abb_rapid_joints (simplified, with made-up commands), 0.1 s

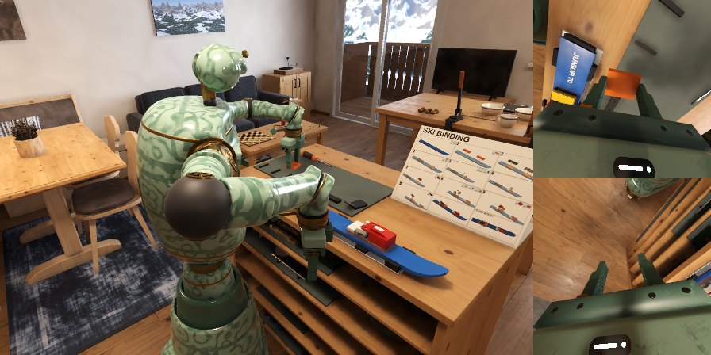R joints 32 108 -32 143 119 -86 80, 282 -371 129, 0 0 -100, 17 98 0, 54. L joints 79 64 -72 129 123 -118 57, 383 268 108, -1 1 -100, 72 70 0, 51. Torso joints 301. Base. Camera 112 -943 653, 12 89 -44, 99 -15 -4
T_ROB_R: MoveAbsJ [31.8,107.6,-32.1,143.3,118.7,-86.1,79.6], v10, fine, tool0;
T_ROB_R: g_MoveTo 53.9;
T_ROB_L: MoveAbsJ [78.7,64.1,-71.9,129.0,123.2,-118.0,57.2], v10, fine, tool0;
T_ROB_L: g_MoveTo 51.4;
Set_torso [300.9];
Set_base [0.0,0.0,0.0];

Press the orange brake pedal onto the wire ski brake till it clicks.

T_ROB_R: MoveAbsJ [31.8,107.6,-32.2,143.3,118.8,-86.0,79.5], v10, fine, tool0;
T_ROB_L: MoveAbsJ [81.4,54.1,-75.0,127.6,123.4,-119.8,63.7], v400, fine, tool0;
T_ROB_L: g_MoveTo 41.5;
Set_base [-0.1,0.1,0.0];
